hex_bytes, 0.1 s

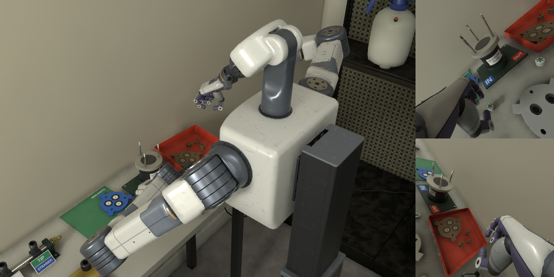R -3 1044 1547, 0 100 0, -97 0 25, 15, tips 17 26 106, 17 68 108, 6 44 74, -10 40 66, -21 39 59. L -189 1192 1198, 0 100 0, 71 0 -70, 17, tips 17 -25 106, 17 -69 108, 6 -44 74, -10 -40 66, -22 -39 60. Base. Camera 1227, -1 61 80, 100 1 0

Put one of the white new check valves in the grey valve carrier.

800800800800800800D8B8008008008008008008008008008008008008008008007F97FA832800800800D28800800800800800800800800800800800800800800800800800800
